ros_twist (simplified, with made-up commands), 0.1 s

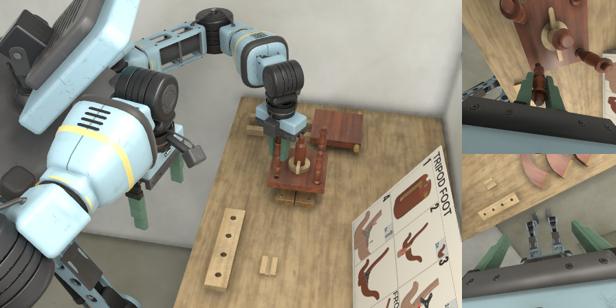R 363 -39 359, 0 0 -100, 0 -100 0, 110. L 431 380 157, 1 0 -100, 96 -30 0, 21. Base. Camera 745 -603 1018, -31 70 -64, 91 40 0

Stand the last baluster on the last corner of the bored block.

right_twist: {linear: {x: 0.000, y: 0.000, z: 0.000}, angular: {x: 0.00, y: 0.00, z: 0.00}}
right_gripper: {position: 0.110}
left_twist: {linear: {x: -0.004, y: -0.001, z: -0.030}, angular: {x: -0.02, y: 0.04, z: 0.00}}
left_gripper: {position: 0.000}
cmd_vel: {linear: {x: 0.000, y: 0.000}, angular: {z: 0.00}}
